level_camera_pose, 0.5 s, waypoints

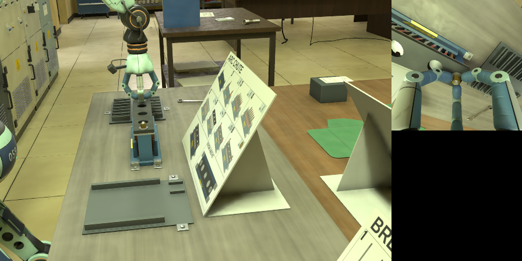R -181 424 1329, 0 100 0, -11 0 99, 19, tips 0 -18 132, 16 9 132, -15 9 133. Base. Camera 530, -1 37 93, 100 3 0
R455606582500600500489500599019t500500500i500500500m500500500 B500500500

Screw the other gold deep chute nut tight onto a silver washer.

R455606582500600500414500550009t500501500i494496500m507495500
